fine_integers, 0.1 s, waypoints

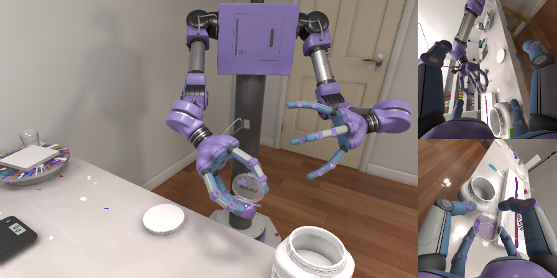R 852 -88 221, 55 64 -54, 74 -67 -6, 76, tips 0 -47 179, 47 0 179, 0 48 179, -47 0 179. L 642 86 276, 5 -96 -28, -87 9 -48, 195, tips 0 110 179, 110 0 179, 0 -111 179, -110 0 179. Camera 1407 -180 637, -90 -2 -43, -2 100 1
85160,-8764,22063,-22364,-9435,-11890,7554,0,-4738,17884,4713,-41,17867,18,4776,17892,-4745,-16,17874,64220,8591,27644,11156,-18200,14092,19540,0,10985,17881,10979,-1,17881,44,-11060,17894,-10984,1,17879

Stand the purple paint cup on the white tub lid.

82499,-13151,20962,-22363,-8434,-11245,6031,0,-4681,17893,4747,-37,17877,-1681,2476,16892,-2479,1575,16991,64218,8537,27650,11161,-18207,14087,19540,0,10979,17881,10987,-1,17877,36,-11024,17908,-10987,-1,17877
